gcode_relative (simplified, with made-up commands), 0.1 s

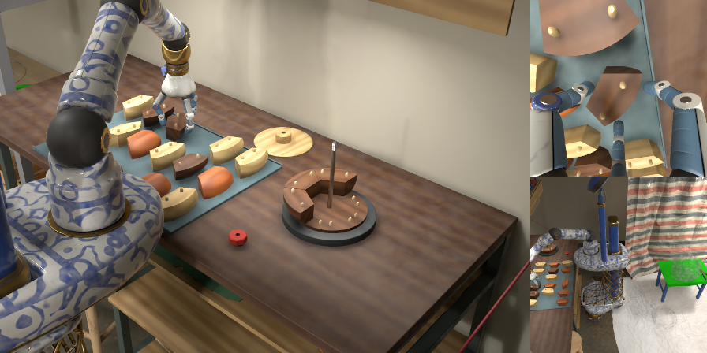R 569 304 49, 0 0 -100, 68 -73 0, 79, tips 0 -48 147, 41 24 147, -41 24 146. Base. Camera -479 -956 918, 62 56 -54, 67 -74 1

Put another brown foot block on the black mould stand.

G4 P0
